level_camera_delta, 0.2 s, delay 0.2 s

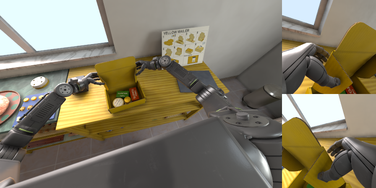R -42 445 455, -78 43 -45, -49 2 87, 54, tips 12 6 105, 17 72 105, 3 72 105, -10 73 102, -23 75 92. L -235 445 382, 88 44 19, 22 -2 -98, 53, tips 12 -6 105, 18 -72 105, 3 -73 105, -10 -73 102, -23 -74 92. Base. Head -17 58. Camera 632, 0 85 53, 100 0 0

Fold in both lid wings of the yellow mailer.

R501500483504503502495t501499500i500492500m500493500r500493500l500494500 L507499491504502501495t501501500i500506500m500507500r500507500l500507500 B500500500 E499499
